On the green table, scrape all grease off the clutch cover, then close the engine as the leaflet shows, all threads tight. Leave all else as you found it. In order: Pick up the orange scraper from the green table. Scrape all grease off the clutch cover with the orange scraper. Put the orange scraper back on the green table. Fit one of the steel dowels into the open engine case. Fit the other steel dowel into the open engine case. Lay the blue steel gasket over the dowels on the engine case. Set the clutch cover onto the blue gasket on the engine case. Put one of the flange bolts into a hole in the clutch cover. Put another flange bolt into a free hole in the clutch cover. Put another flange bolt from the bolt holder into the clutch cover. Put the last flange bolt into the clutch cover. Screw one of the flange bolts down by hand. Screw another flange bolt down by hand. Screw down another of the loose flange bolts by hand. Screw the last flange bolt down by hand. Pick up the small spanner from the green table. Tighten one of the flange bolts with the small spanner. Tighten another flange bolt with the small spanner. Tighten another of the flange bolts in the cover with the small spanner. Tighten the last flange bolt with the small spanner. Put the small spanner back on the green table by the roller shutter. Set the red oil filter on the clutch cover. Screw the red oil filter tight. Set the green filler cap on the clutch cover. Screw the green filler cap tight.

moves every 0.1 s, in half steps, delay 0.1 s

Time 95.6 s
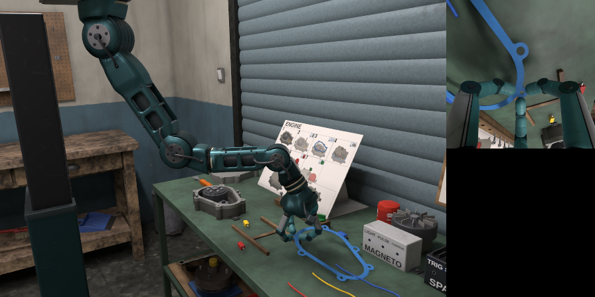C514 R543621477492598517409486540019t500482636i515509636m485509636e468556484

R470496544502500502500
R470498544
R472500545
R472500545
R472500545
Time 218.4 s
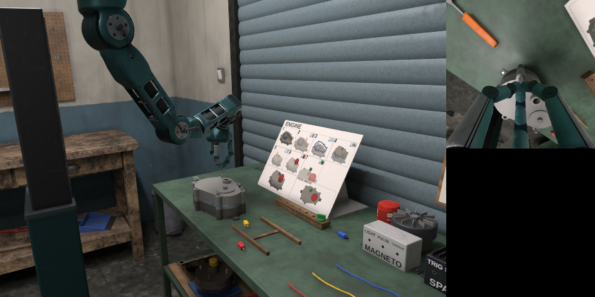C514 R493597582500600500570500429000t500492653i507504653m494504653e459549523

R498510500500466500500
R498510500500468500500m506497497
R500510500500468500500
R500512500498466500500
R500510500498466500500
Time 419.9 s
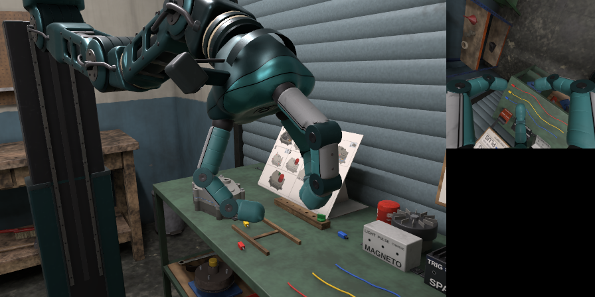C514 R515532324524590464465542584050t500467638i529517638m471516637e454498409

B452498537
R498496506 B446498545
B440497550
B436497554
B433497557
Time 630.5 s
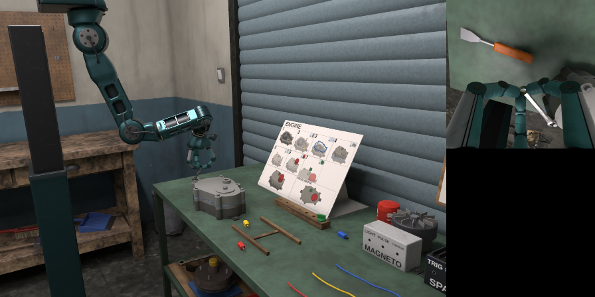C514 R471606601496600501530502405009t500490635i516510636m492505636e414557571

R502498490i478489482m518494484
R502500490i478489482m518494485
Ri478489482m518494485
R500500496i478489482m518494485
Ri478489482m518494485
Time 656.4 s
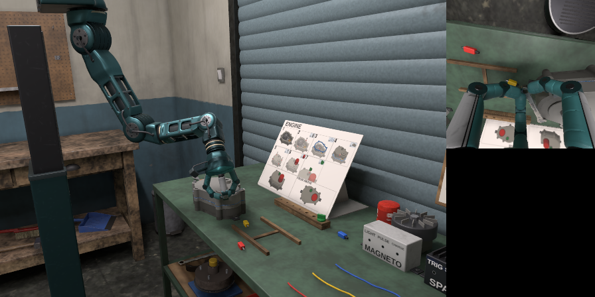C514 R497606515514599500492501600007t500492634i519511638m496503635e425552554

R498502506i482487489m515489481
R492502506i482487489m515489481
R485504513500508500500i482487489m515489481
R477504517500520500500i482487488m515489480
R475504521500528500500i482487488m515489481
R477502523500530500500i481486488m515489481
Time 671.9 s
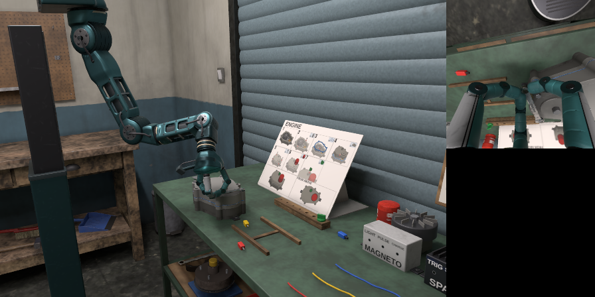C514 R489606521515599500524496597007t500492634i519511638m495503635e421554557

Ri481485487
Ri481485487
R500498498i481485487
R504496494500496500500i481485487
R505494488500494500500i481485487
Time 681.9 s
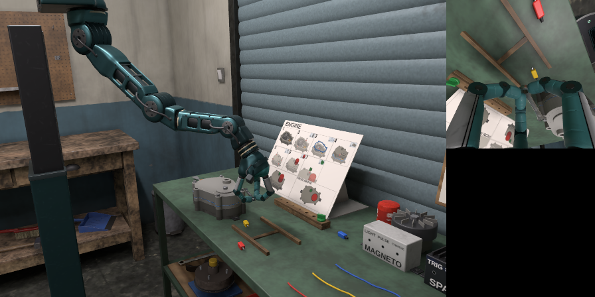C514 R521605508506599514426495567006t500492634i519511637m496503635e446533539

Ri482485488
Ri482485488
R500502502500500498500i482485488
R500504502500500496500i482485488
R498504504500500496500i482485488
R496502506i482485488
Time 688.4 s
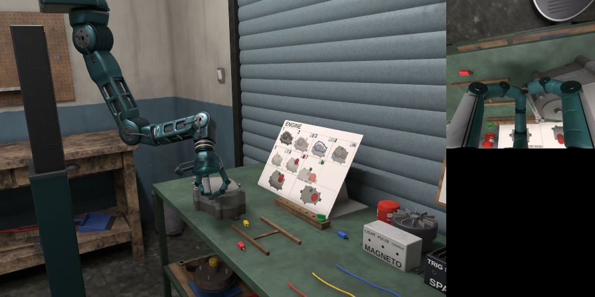C514 R487606517515599501519496598007t500492634i519511638m495503635e420555556

R529496471500466498500t500510491i482485488
R549500472500456500500i482485488
R555502475500454500500i482485488
R555500477500454498500t500511490i482485487m515491484
R551498479500454498500i482485487
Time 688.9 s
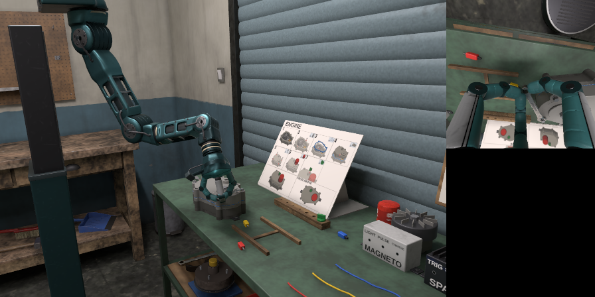C514 R498606509514599507482495598007t500492634i519511638m495503635e426551550

R551498483500454498500i482485487
R554498489500454498500i482485487
R558500495500456498500t500510491i483485488
R558500501500456498500i483485488
R556500505500454498500i483485488
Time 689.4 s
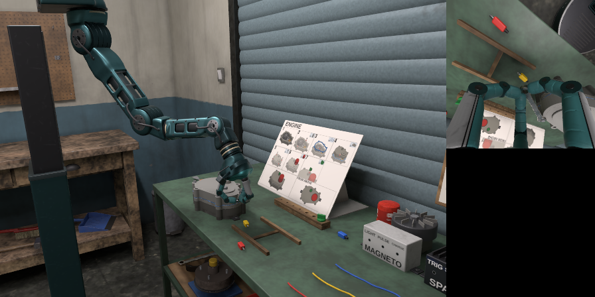C514 R511606507510599513446495584007t500492634i518511637m495503635e435544544

R555498509500456498500t500511490i483485488
R538498508500470498500i483485488
R516498503500486498500i483485488
Ri483485488
Ri483485488
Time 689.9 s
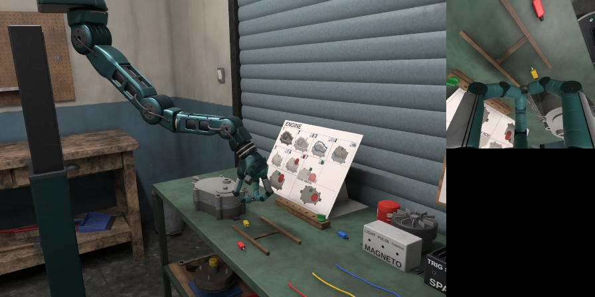C514 R521605508507599515425496566007t500492634i518511637m495503635e445535540

Ri483485488
Ri483485489
Ri483485489
Ri483485488
Ri483485488
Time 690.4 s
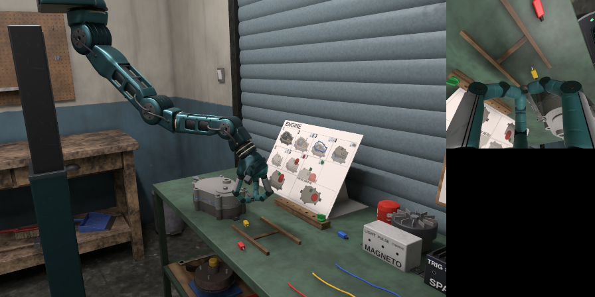C514 R521605508508599515425496566007t500492634i519511638m495503635e445535540

R506500500500498502500i483485488
R516502501498492502500i483485488
R516500501498492502500i483485488
Ri483485488
Ri483485488
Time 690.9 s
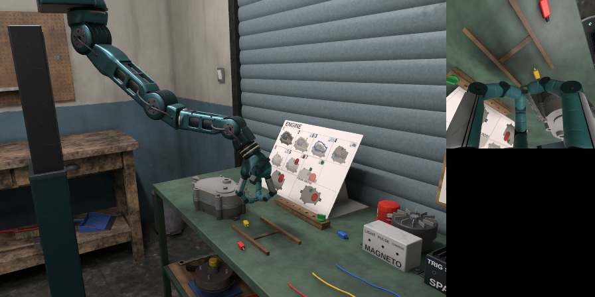C514 R523606508505599514423495563007t500492634i519511638m495503635e448531539

Ri483485488
Ri483485488
R500500500i483485488
R500500500500498500500i483485488
R500500500i483485488
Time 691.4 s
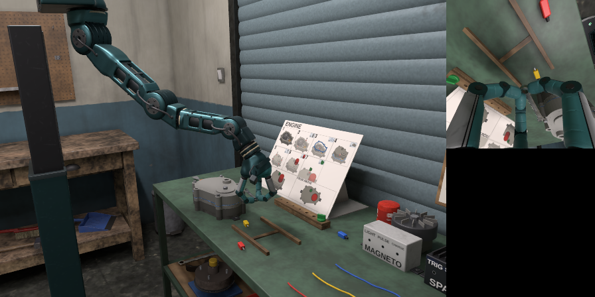C514 R523606508506599514423495563007t500492634i519511638m495503635e448531539

R498502502498498500500i483485488
R496500506i483485488
R494500510i483485488
R494500510i483485488
R494500510i483485488
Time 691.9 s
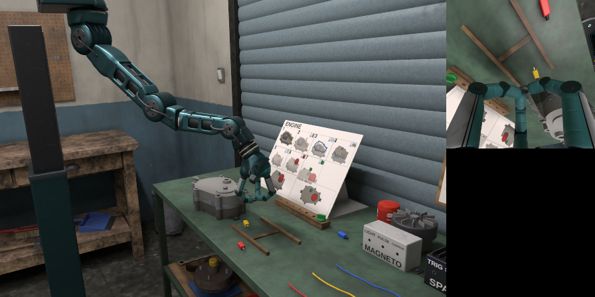C514 R522606510505599513422496562007t500492634i519511638m495503635e447533540

R494500510i483485488
R494500508i483485488
R494498508i483485488
R494500508i483485488
R496500506i483485488
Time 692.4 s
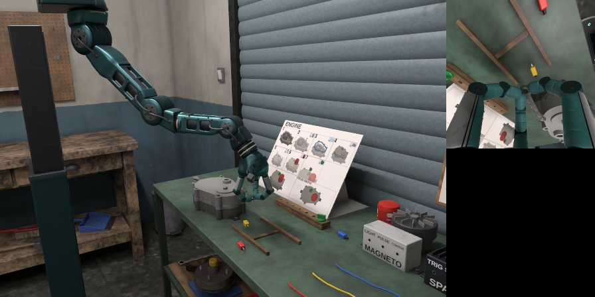C514 R521606512506599513422496562007t500492634i519511638m495503635e445536542

R498498504i483485488
Ri483485488
Ri483485488
Ri483485488
Ri483485488
R498500500i483485488
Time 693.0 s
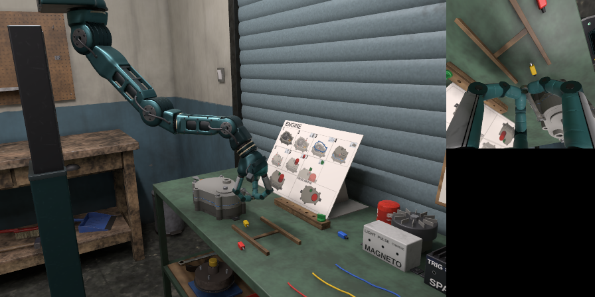C514 R520606513505599513422496563007t500492634i519511638m495503635e444537542

R494500498i482485487
R490502496i483484488
R488502497500504500500i483484488
R488502497500508500500t500509492i482485487m515492483
R488502497500508500500i482485487
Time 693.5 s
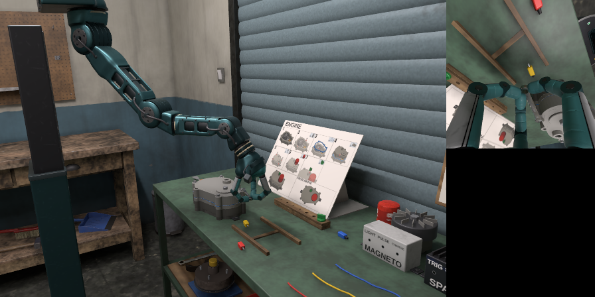C514 R519606512506599513424496564007t500492634i519511638m495503635e442538542

R486502497500510500500i482485487
R484502497500510500500t500511491i482484488m515492484
R482502495500510502500i483484488
R478502495500510502500t500510491i483484488
R476502495500512502500i483484488
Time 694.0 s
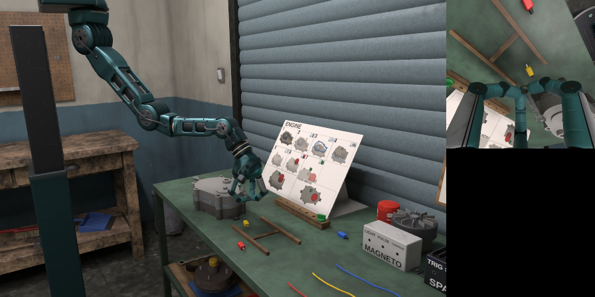C514 R517606512508599513430496571007t500492634i519511638m496503635e440541544

R474502495500512502500i483484488
R474500497500510502500i483484488
R476502497500510502500i483484488
R476502497500512502500i483484488
R474502497500512502500i483484488
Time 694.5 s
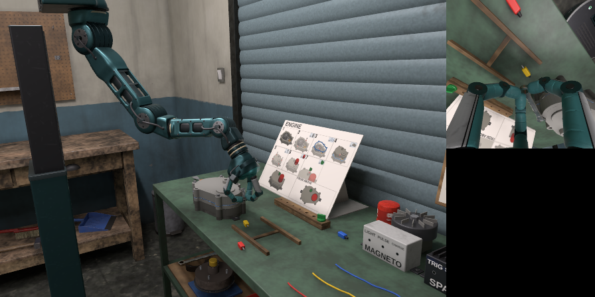C514 R514606511509599512437496578007t500492634i519511638m496503635e437543545

R474502497500512502500i483484488
R472502499500512502500i483484488
R474502499500510502500i483484488
R474504499500510502500i483484488
R474502499500512502500i483484488
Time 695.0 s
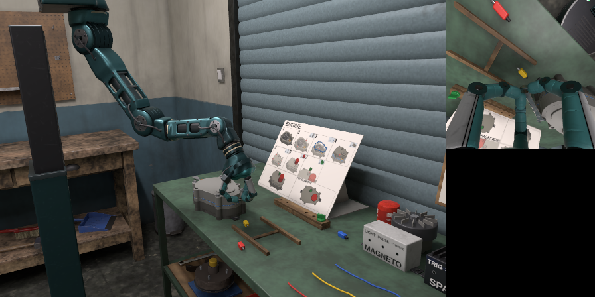C514 R511606511511599511445496584007t500492634i519511638m496503635e435545546

R472502501500512502500i483484488
R472502501500512504500i483484488
R472502501500512504500i483484488
R474502501500510502500i483484488
R472502503500510502500i483484488
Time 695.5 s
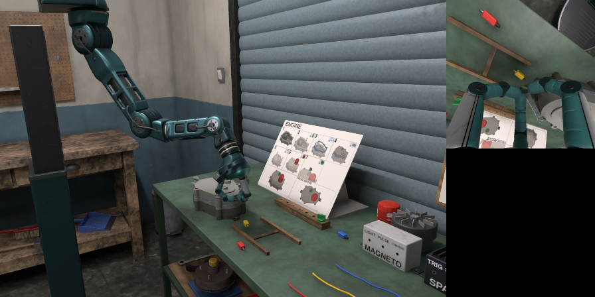C514 R508606511512599510455496589007t500492634i519511638m496503635e432547548

R472504503500512502500i483484488
R472504503500512502500i483484488
R472502503502510502500i483484488
R472502505502510502500i483484488
R472502505500512504500i483484488
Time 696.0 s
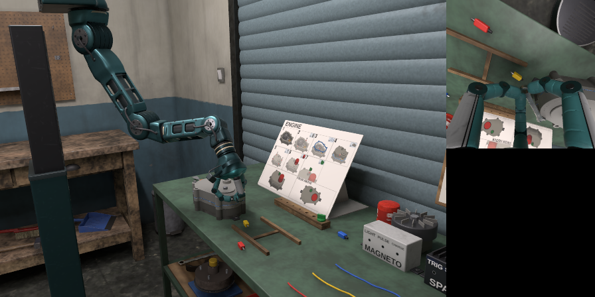C514 R505606512513599509463496593007t500492634i519511638m496503635e430549549

R472502505500512504500i483484488
R472502507500512502500i483484488
R472504507500512502500i483484488
R472504507500510502500i483484488
R472502507500510502500i483484488
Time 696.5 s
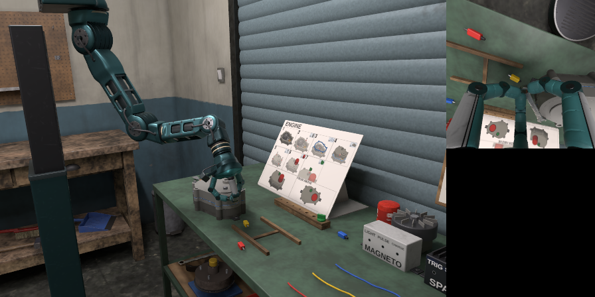C514 R502606513514599507474496596007t500491634i518511638m496503635e428550550

R472502509500512502500i483484488
R470504509502512504500i483484488
R472502509502510504500i483484488
R473502511500510502500i483484488
R473504511500512502500i483484488
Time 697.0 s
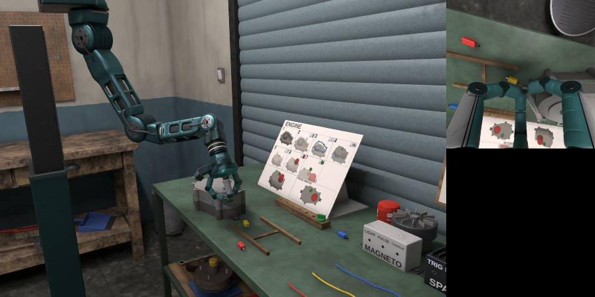C514 R500606514514599506483496598007t500491634i518511638m496503635e426551552

R471504513502512504500t500510492i478487482
R467504516502512504500
R494496502500496500500
R494496502500492500500
hold
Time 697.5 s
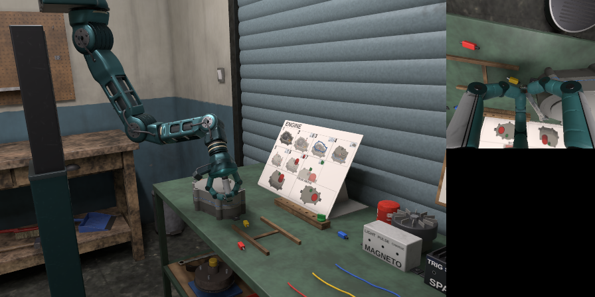C514 R500606513515599506487496599006t500491634i518510637m496502635e426551552

hold
hold
hold
R496502500502490504500
R502504496502480506500
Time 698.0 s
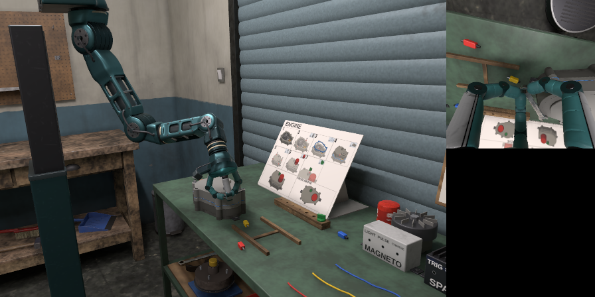C514 R500606514516599506486497599006t500491634i518510637m496502635e426552552

R500504490500484506500
R497502482
R495500476
R491496470
R488492467500500500500
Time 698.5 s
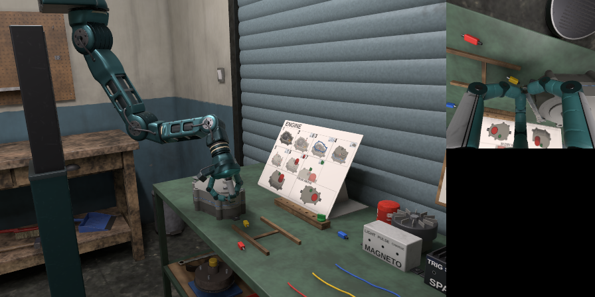C514 R501607512512599508477495597007t500492634i518511637m495503635e428550550

R488490469
R495494486i479488485
hold
R504500506i480489487
hold
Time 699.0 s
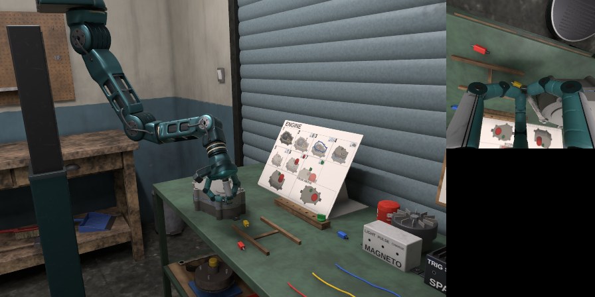C514 R499605507512599508478495597006t500491634i518510635m496503635e428550548

hold
hold
R498498496
hold
hold
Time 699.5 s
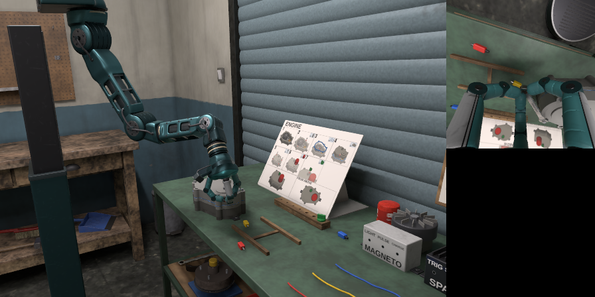C514 R499605507512599508477495597006t500491634i518510635m496503635e428550548

hold
R496500504496506490500
R494502508489510483500t500510491i480489488
R492502510487512479500
R492500510487512479500
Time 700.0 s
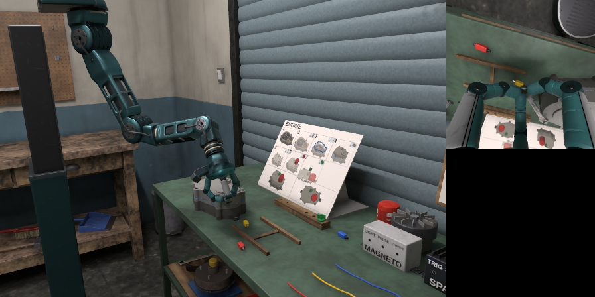C514 R499605508521598502482502598006t500491634i518510635m496503635e424552551

R496500506491506486500
hold
hold
hold
R498500500
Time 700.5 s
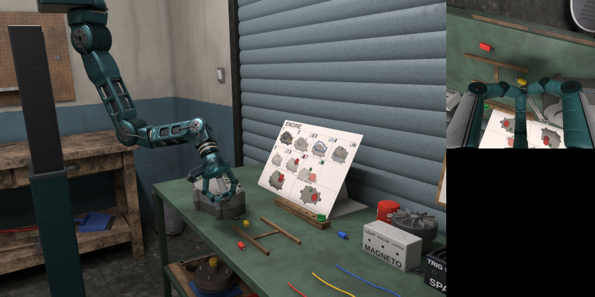C514 R499605509529596496486508599006t500491634i518510635m496503635e419555554

hold
R498500502
R500502504500502500500i480490488m515491483
R500502506
R500500508
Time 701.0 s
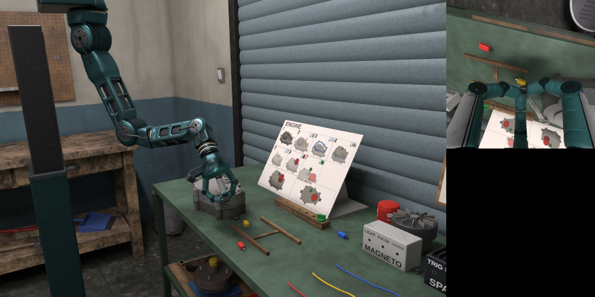C514 R498606510528596496487508599006t500491634i518510635m496503635e419555554

R502500510t500511490i480490488
R502500510i480490489
R502500510
R503498512
R503500512i480490488
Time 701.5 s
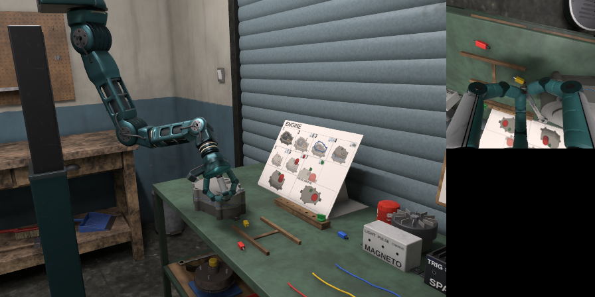C514 R499606512528596495487509599006t500492634i518510636m496502635e418555555

R503500512i480490488
R503500514502500500500i480490488
Rt500510492i480490488
R505500512i480490488
Ri480490488
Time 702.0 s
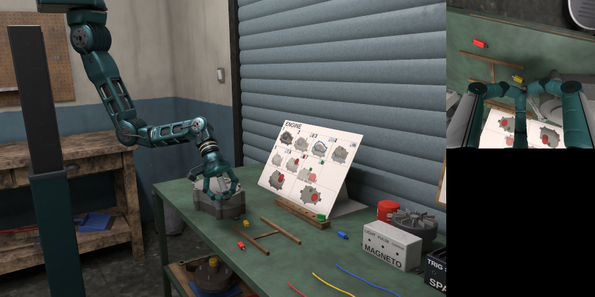C514 R499606513528596496488508599006t500491634i518510636m496502635e418555556

R500500502500500500500i480490488
Ri480490488
R498502502i480490489m514492485
Ri480490489
Ri480490489
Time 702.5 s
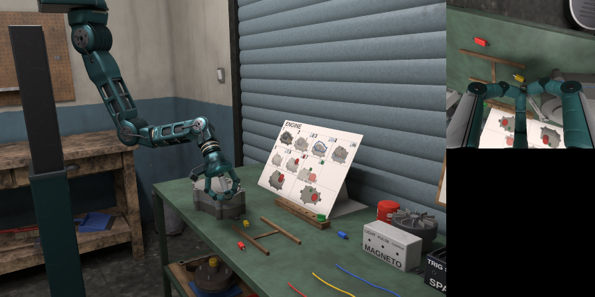C514 R500606513528596495487509599006t500491634i518510636m496502635e419555556

Ri480490489
Ri480490489
R490502496502500500500t500511491i480490489
R485502485i480490489
R481500477
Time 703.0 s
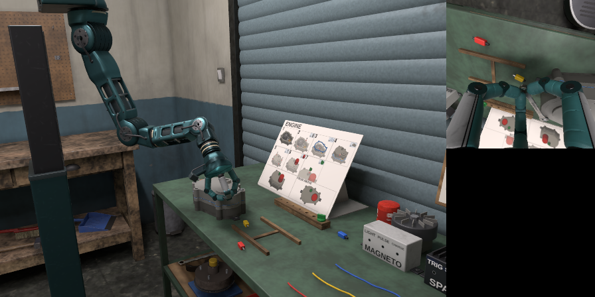C514 R500606513529596497486508599006t500491635i518510636m496502635e419555556

R481498473
R481498471t500510491i479488484m515491483
hold
hold
hold
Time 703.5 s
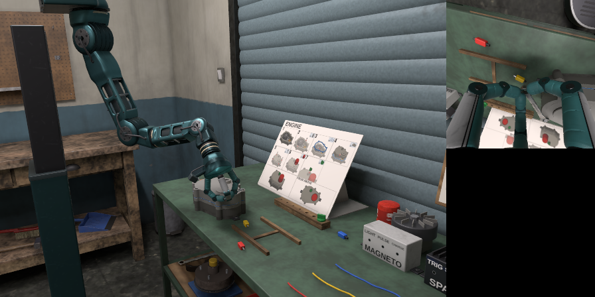C514 R500606512530595497486507599007t500491635i518510636m494503637e418555555

hold
R488496457502494508500
R493494440503488512500
R491492444502492508500
hold
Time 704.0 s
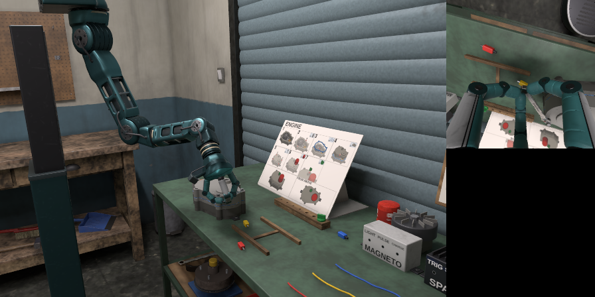C514 R499605504525597499482506598007t500491635i518510636m495503636e421554551

R502498502500498500500
R505500512
R502500510
hold
R500500498
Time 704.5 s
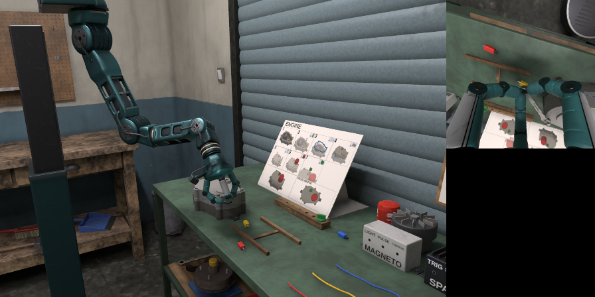C514 R499605505525597500480505598007t500491635i518510636m495503636e422553551

R502500502
R506500508
R507500514
R507502514
R507502512500498498500
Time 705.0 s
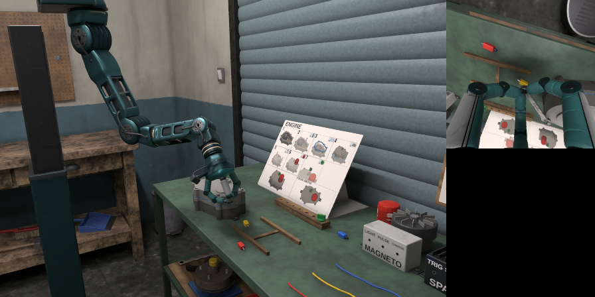C514 R500605506525597500480505598007t500491635i518510636m495503636e422553551

R506500508
R504502508i480488486
R504500510
R503500512
R501500512
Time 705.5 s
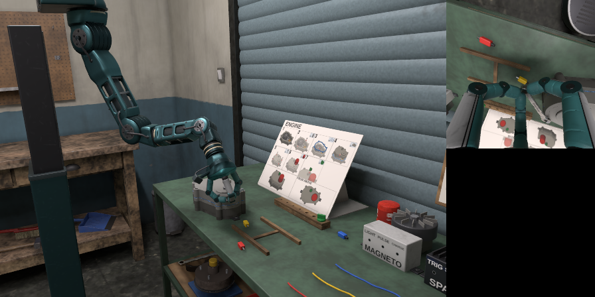C514 R502605509526597500479505598007t500491635i518510636m495503636e423553552

R501500512
R503500512
R503500516
R500500502500500500500
hold
